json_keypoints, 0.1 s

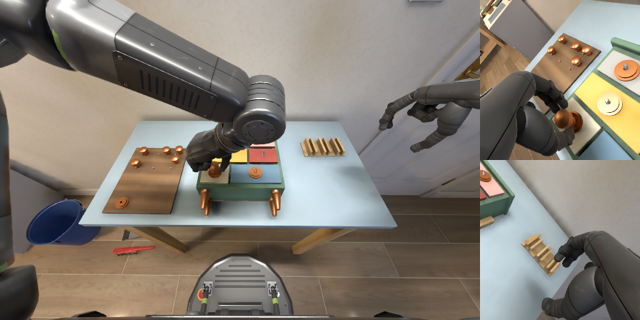R 381 -344 230, 0 0 -100, 94 33 0, 55, tips 15 12 125, 24 81 125, 6 82 125, -10 40 66, -22 39 59. L 367 65 136, 0 0 -100, -31 -95 0, 30, tips 15 -25 124, 23 -69 125, 7 -70 125, -10 -41 66, -22 -39 60. Base. Head 0 46. Camera 133 -2 468, 60 0 -80, 0 -100 0
{"right": {"points": [380.9, -343.8, 349.8, 345.4, -356.5, 229.9, 415.7, -331.8, 229.6], "thumb": [14.7, 11.7, 124.5], "index": [23.8, 81.0, 125.3], "middle": [6.1, 81.5, 125.4], "ring": [-10.0, 39.9, 66.1], "little": [-21.6, 38.7, 59.4]}, "left": {"points": [366.5, 65.5, 256.5, 359.0, 41.8, 136.5, 374.4, 89.0, 136.5], "thumb": [15.1, -24.6, 124.3], "index": [23.4, -69.0, 125.2], "middle": [6.6, -69.6, 125.4], "ring": [-9.9, -40.7, 66.2], "little": [-21.5, -38.7, 59.9]}, "base": [0.0, 0.0, 0.000], "head": [0.001, 0.800]}

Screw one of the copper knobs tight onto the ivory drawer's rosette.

{"right": {"points": [381.0, -344.5, 349.5, 345.4, -357.1, 229.7, 415.9, -332.4, 229.4], "thumb": [14.8, 11.0, 124.5], "index": [23.8, 80.8, 125.3], "middle": [6.1, 81.6, 125.4], "ring": [-10.0, 39.8, 66.1], "little": [-21.2, 39.2, 59.1]}, "left": {"points": [366.7, 64.8, 256.4, 360.0, 44.1, 136.4, 373.6, 85.5, 136.4], "thumb": [15.0, -29.6, 124.3], "index": [23.4, -65.0, 125.2], "middle": [6.6, -64.6, 125.4], "ring": [-9.9, -40.8, 66.3], "little": [-21.3, -38.6, 60.0]}, "base": [0.0, 0.1, 0.000]}
